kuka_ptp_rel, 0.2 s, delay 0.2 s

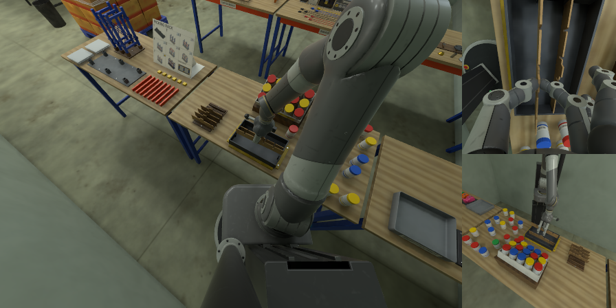R joints 19 24 21 132 -31 26 47, 475 -3 125, 8 -2 -100, 84 -54 8, 0, tips 0 -12 175, 30 95 176, 0 8 177, -30 96 176. Torso joints 869. Base. Camera 3 157 858, 45 0 -89, 0 -100 0

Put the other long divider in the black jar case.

PTP_REL {A1 -0.86, A2 0.38, A3 -0.72, A4 0.12, A5 -0.40, A6 -1.20, A7 1.23}
